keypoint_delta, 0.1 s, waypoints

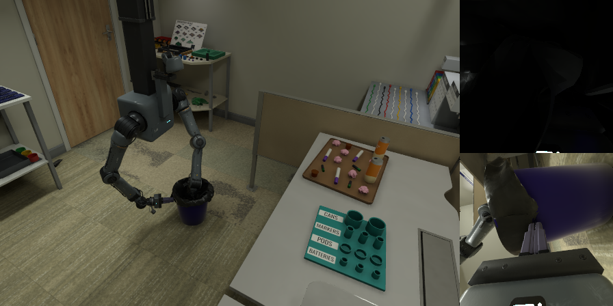R -353 1374 1431, 96 10 27, -9 100 -3, 2. L -202 1520 1458, 5 100 1, 98 -5 21, 2. Base. Camera 1581, 2 56 83, 100 -4 0

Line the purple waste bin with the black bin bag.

R500500501500505499501496500 L500502501495501499504500501 B500500500
